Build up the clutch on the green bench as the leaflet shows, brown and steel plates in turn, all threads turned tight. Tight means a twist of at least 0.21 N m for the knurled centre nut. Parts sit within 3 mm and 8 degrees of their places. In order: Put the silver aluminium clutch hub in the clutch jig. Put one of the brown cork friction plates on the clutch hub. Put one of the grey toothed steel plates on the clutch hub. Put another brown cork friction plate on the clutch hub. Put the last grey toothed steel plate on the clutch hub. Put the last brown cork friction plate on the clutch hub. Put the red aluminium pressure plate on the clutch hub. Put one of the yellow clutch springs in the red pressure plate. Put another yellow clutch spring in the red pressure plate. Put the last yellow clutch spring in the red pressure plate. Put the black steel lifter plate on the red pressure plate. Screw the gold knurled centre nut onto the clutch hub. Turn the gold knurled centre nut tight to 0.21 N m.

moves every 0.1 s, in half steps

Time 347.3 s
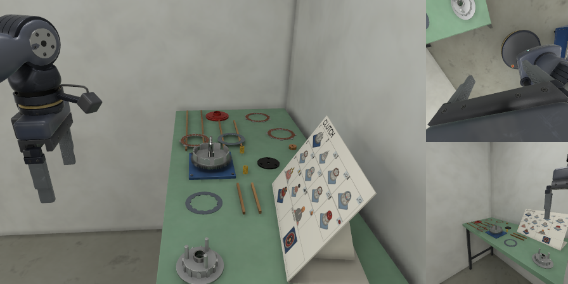C525 R433574373500600501511501401110e393524300

R500500497
B500501500
B501505500
B502510500
B503515500
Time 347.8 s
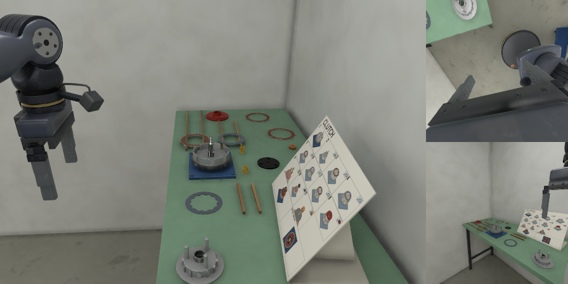C525 R433574376500600501511501401110e393524302

B504519499
B504523499
B505528499
B506532499
B507537499
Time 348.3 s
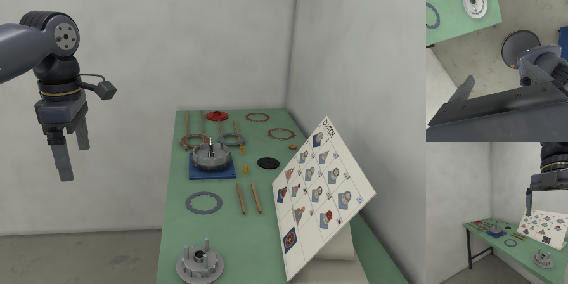C525 R435574391500600501510501401110e394524316

B508541499
B509544499
B510548499
B510552499
B510555499
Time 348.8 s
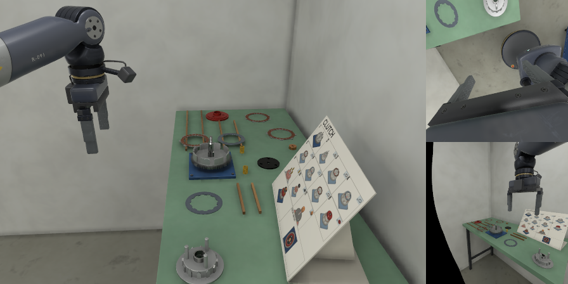C525 R438574417500600501510501401110e396524341

B511559498
R500498500 B512561498
B513563498
B513566498
B513567498
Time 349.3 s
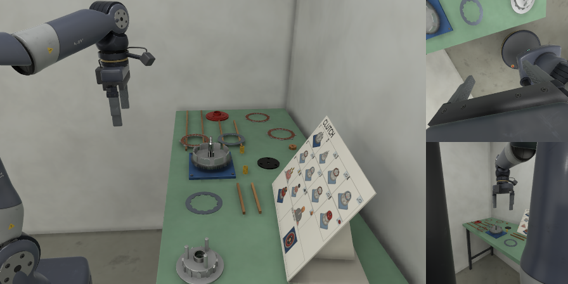C525 R441574452500600501509501400110e400524375

B513570499
B513571499
B514572498
B514572498
B514572498
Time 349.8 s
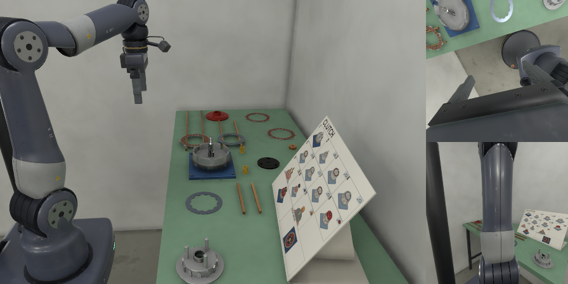C525 R446574491500600501509501400110e404524415

B514574498
B514573498
B515574498
B514572498
B514571498
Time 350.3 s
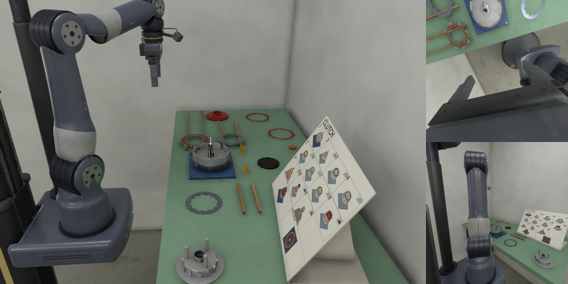C525 R451574532500600501508501400110e408524455

B513569498
B513568498
B513566498
B513565499
B512561499
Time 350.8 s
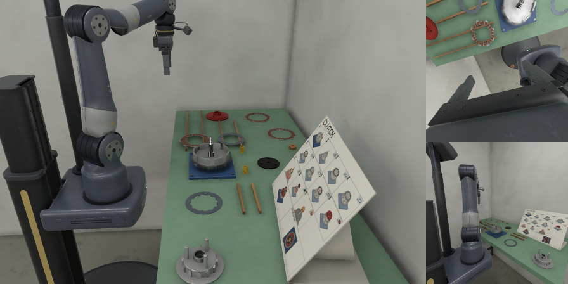C525 R455574568500600501507501400110e412524492

B511558498
B511555498
B510552499
B509548499
B508545499
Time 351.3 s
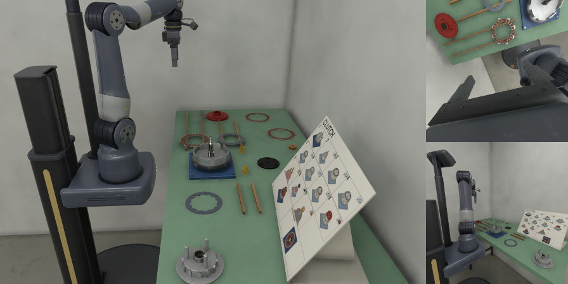C525 R459574597500600501507501400110e416524522

B508541499
B507537499
B507533499
B506528499
B505524499
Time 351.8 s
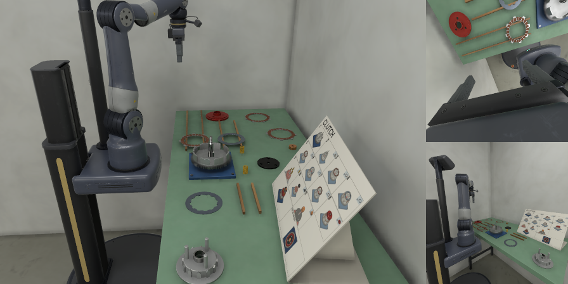C525 R462574614500600501506501400110e418524542

B503519500
B502515500
B502510500
hold
hold
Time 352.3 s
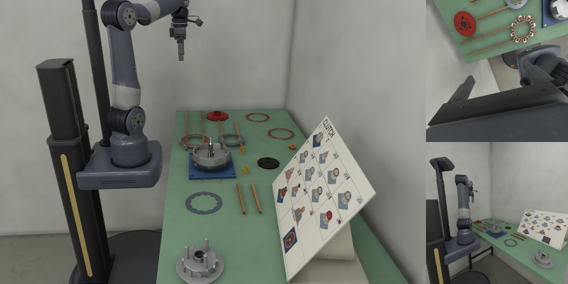C525 R463574621500600501506501400110e419524549

hold
hold
hold
hold
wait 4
R500498494
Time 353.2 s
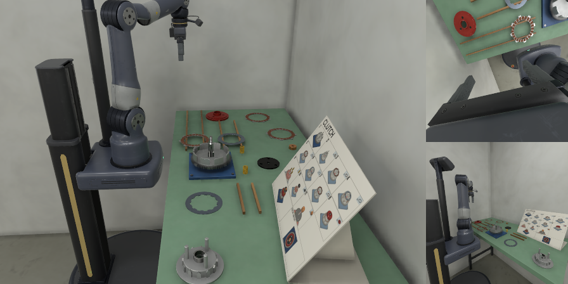C525 R463574621500600501506501400110e419524549

hold
hold
hold
R502502486500500500491
R504506471
R506512446
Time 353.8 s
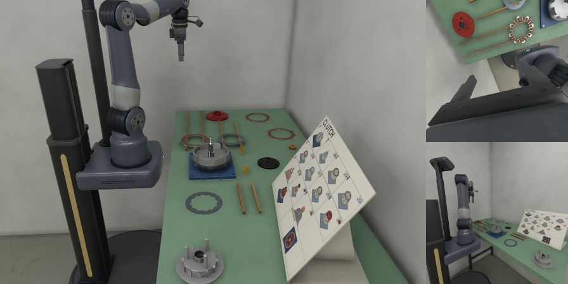C525 R463575618500600501506501400101e418524547

R510520425
R512524407
R513526398
R514528393
R514528393
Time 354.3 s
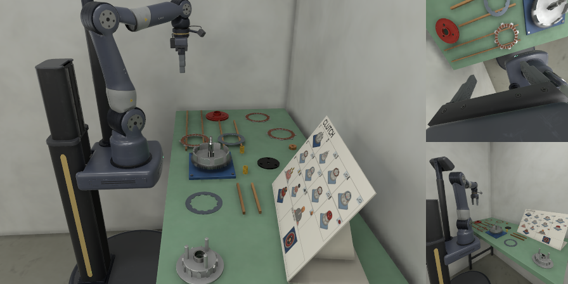C525 R466582593500600501506501400101e406525534

R514528396
R514528393
R514528393499500501500
R514528393
R515528395
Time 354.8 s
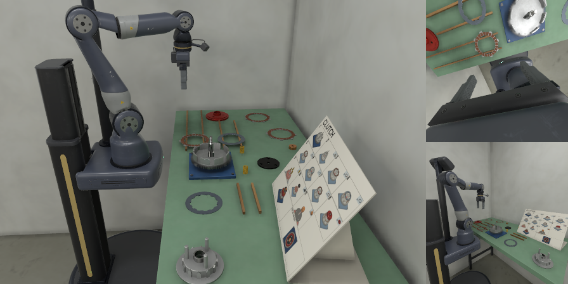C525 R470590565500600501506501400101e392528535

R515528395
R517528393
R515528392
R515530392
R517530390500500500500
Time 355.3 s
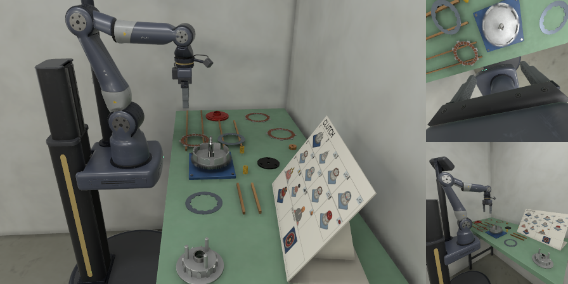C525 R473597539500600501506501400101e392528547

R517528393
R517530393
R515530395
R515530392
R517528393
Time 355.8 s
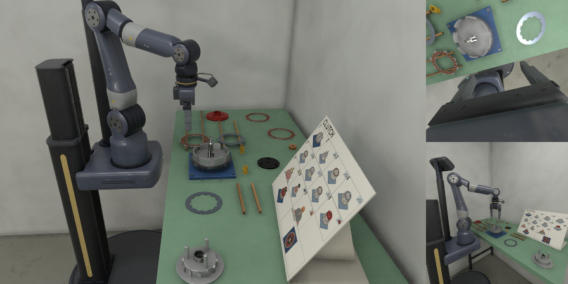C525 R478606508500600502506502400101e408525548

R517530393
R515530392
R517530393
R517530390
R517530393
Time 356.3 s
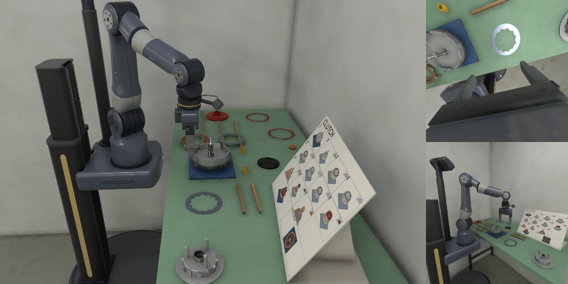C525 R482614479500600501506501400101e426525534

R517530393
R517532393
R515532392
R515532392
R517530393
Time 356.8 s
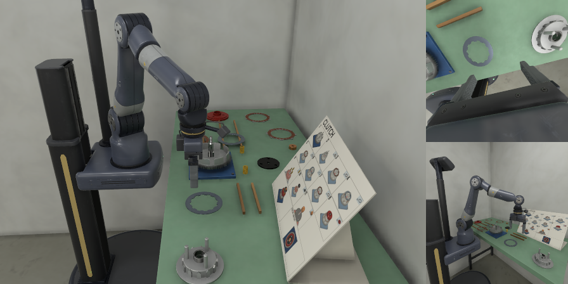C525 R485622451500600501506501400101e439533513

R517530393499498499500
R517532393
R515532397
R515530397
R514528402
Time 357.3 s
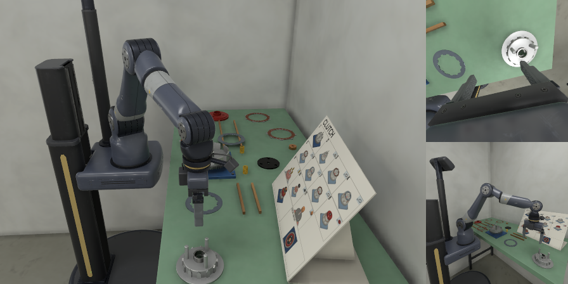C525 R490630422500600501507501400101e448549491

R512526413
R510520433
R507512454
R503506473
R502502489
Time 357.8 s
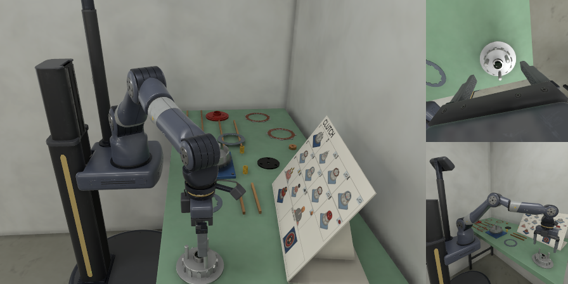C525 R492635405500600501507501400101e452564478

hold
hold
hold
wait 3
R499498504
hold
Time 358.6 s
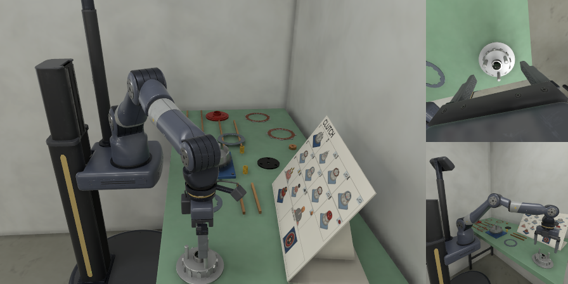C525 R492635405500600500507500400101e452564478

R499498504
hold
hold
R497510503500502500500
R497524503500506500500
R494546503500510500500
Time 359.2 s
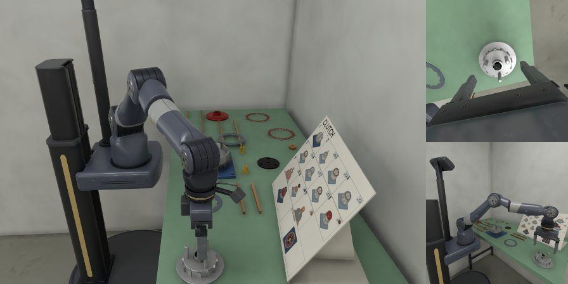C525 R492638405500600500505500400101e452564478

R492558503500510500500
R492554503500508500500
R496542502499506501500
R499536501
R499532504
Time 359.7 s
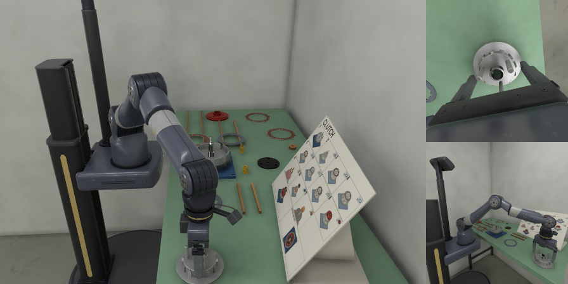C525 R491652405499600500498500400101e453567476

R500526503
R499520501
R499510501
hold
hold
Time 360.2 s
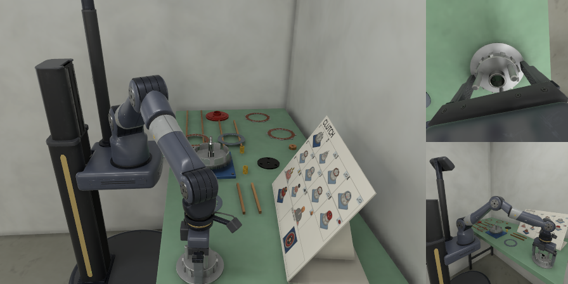C525 R491656406499600500498500400101e454569475

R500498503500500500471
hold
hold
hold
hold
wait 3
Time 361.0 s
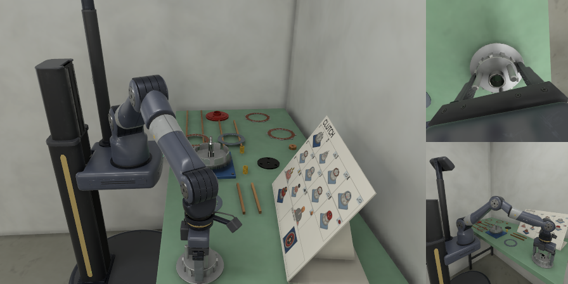C525 R491656406499600500498500400088e454568475

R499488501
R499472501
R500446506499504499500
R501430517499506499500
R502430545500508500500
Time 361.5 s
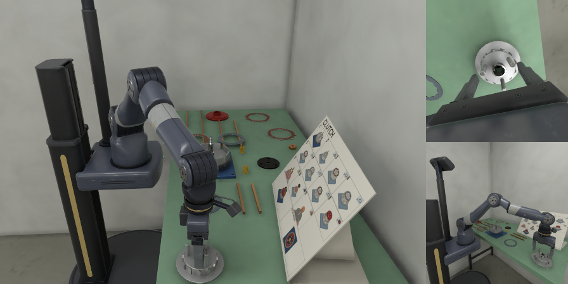C525 R491645408500600500495500400089e452563478

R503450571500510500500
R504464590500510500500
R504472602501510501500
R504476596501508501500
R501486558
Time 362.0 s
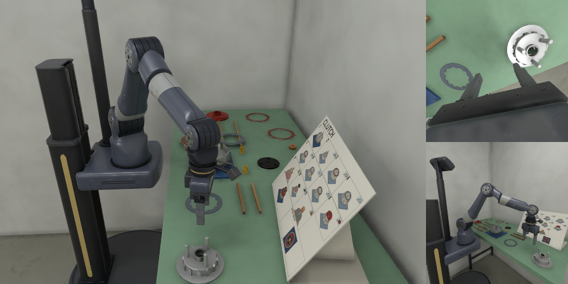C525 R492636432500600500487500401072e449546495

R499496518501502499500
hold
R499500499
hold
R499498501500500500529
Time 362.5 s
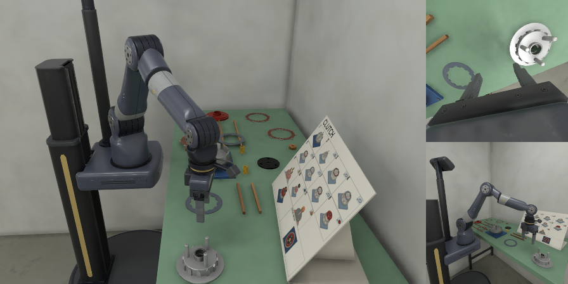C525 R492636433500600500486500401072e449545496

R500498503
hold
hold
hold
hold
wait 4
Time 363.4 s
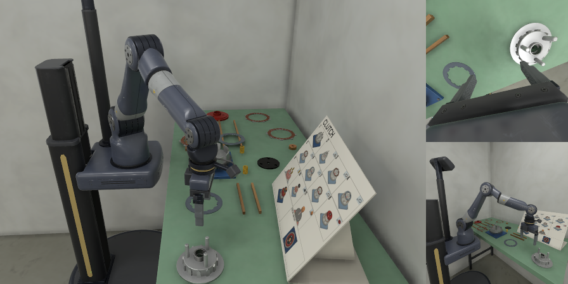C525 R492636433500600500486500401101e449545496

R500500492
R499498480
R498498460500498500500
R499496442
R498496428500498500500
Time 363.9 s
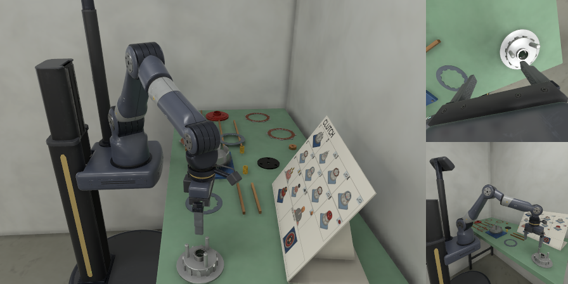C525 R492636423500600500487500401101e450549491

R500496424500496500500
R501498431
R501498446497498500500
R500498465
R498496479
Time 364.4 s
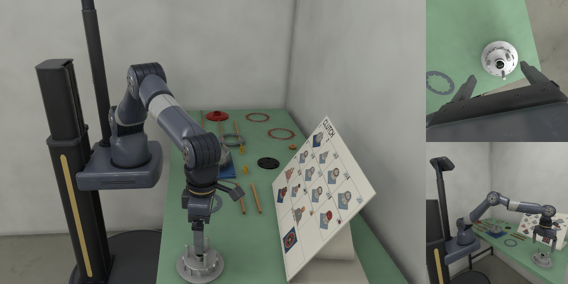C525 R492635407500600500489500401101e452561480

R498498490
hold
hold
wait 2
R499510501500498500500
R496524502500496500500
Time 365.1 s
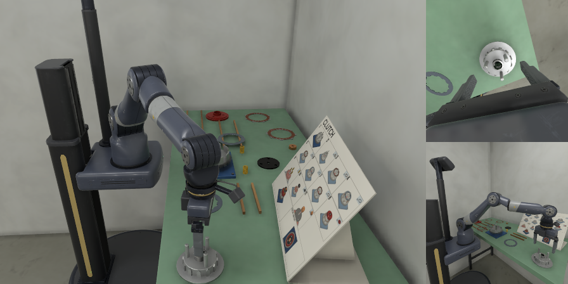C525 R492636406500600500490500401101e452562479

R493544502500492500500
R493556502500490500500
R496554502
R496544502500496500500
R499536501
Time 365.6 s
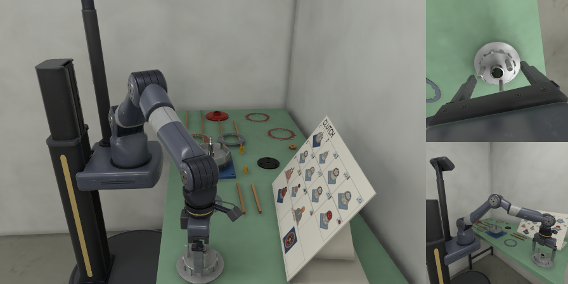C525 R491650406499600500496500400101e453565477

R499532501
R500528503
R499520501
hold
R499500501
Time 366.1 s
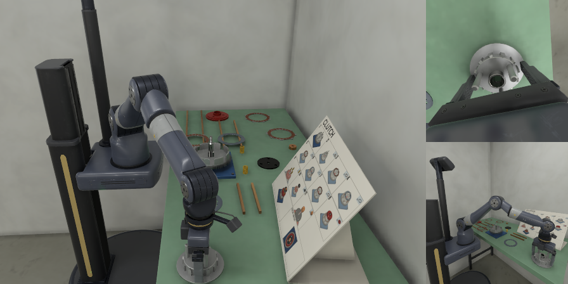C525 R491656406499600500496500400101e454568476

R500498503499500499471
hold
hold
R499498501
hold
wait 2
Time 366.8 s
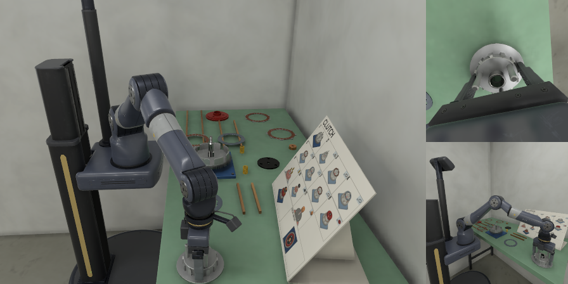C525 R491656406500600499496499400088e453567476

R499488501
R500472503
R500446506500502500500
R501428517500506500500
R502432542500508500500
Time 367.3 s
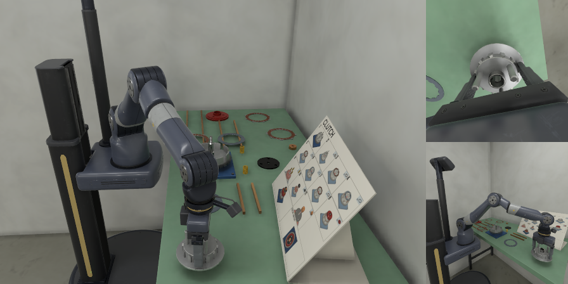C525 R491645409500600500493500400088e452563479

R503446571500508500500
R504460590500510500500
R504466602500510500500
R504470605500510500500
R503470606500508500500
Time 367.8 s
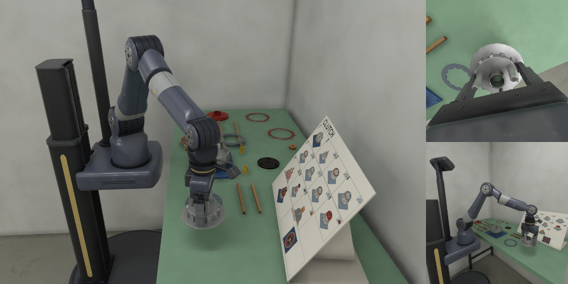C525 R492636435500600499484499401088e449545496

R503472606501508501500
R504470605501510501500
R504470605500510500500
R504470602500508500500
R504472605501508499500
